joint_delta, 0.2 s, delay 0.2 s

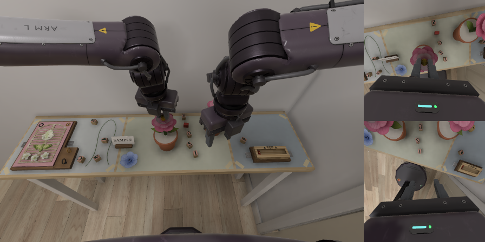R joints 129 34 -114 124 -71 25 156, 380 -109 232, 0 0 -100, 38 -92 0, 50. L joints 114 24 -110 104 -69 8 155, 497 53 197, 20 -6 -98, -25 -97 1, 17. Torso joints 727. Base. Camera 131 -2 631, 62 -1 -79, -2 -100 0

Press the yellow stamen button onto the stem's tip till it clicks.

L500499500499500500500520 B500500500
